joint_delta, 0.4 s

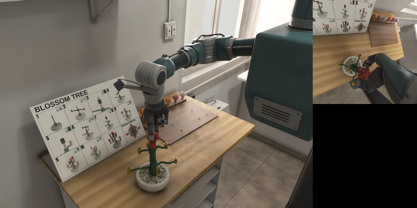R joints 76 -2 -91 97 75 -102 148, 360 179 213, -35 30 -89, 55 -70 -46, 48, tips 15 15 125, 23 78 126, 6 77 125, -10 42 59, -22 40 53. Torso joints 817. Camera -97 619 703, 61 -61 -50, -70 -71 1

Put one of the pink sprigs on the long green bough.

R506500509505508492502494t500507499i500498499m500499499r500498508l500499507
